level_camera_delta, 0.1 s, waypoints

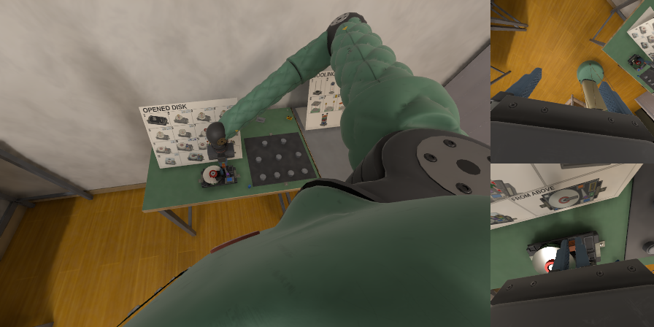R -101 714 446, 0 100 0, 99 0 15, 13. L -678 128 86, 0 100 0, 85 0 52, 110. Base. Head -32 58. Camera 770, 0 85 53, 100 -1 0

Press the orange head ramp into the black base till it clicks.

R500509500500500500487 L500500500500500500500 B500500500 E501500
